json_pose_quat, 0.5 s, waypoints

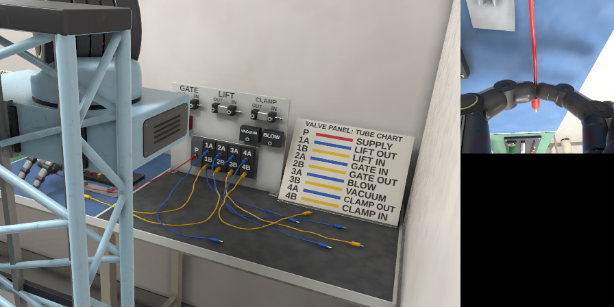R 605 615 903, -11 27 -96, -99 -6 10, 0, tips 0 -13 158, 30 106 171, 0 7 161, -30 105 170. Camera -487 -442 1528, 88 33 -34, 37 -93 6
{"arm": {"position": [0.605, 0.615, 0.903], "rotation": [0.059, -0.714, 0.685, 0.132], "gripper": 0.000, "thumb": [0.000, -0.013, 0.158], "index": [0.030, 0.106, 0.171], "middle": [0.000, 0.007, 0.161], "ring": [-0.030, 0.105, 0.170]}}

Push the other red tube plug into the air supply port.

{"arm": {"position": [0.616, 0.595, 0.912], "rotation": [0.065, -0.679, 0.721, 0.127], "thumb": [0.000, -0.006, 0.154], "index": [0.030, 0.099, 0.175], "middle": [0.000, -0.005, 0.153], "ring": [-0.030, 0.094, 0.176]}}
